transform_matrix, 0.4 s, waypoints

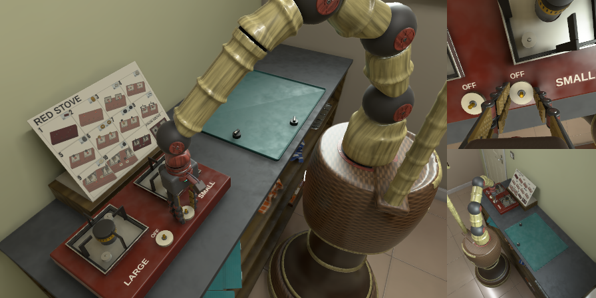R 526 346 92, 0 0 -100, -42 -91 0, 44. Base. Camera 245 816 816, 24 -70 -67, -95 -31 -2
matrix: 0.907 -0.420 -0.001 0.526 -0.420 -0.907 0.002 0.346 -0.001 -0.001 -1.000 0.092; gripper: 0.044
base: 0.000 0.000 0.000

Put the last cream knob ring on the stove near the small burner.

matrix: 0.903 -0.430 0.005 0.526 -0.430 -0.903 0.004 0.346 0.003 -0.006 -1.000 0.091; gripper: 0.057
